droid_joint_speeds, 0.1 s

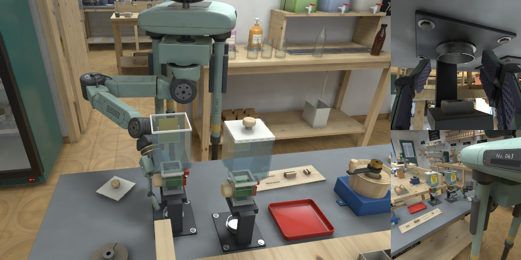R joints 82 93 -95 136 -113 37 -151, 703 27 47, 62 46 -64, -59 81 1, 68. Torso joints 588. Base. Camera 1320 168 637, -87 -9 -49, -11 99 1

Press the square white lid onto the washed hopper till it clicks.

[0.67, 0.28, 0.14, 0.36, 0.55, 0.00, -0.40, 0.52, 0.009, 0.000, 0.000, 0.00]
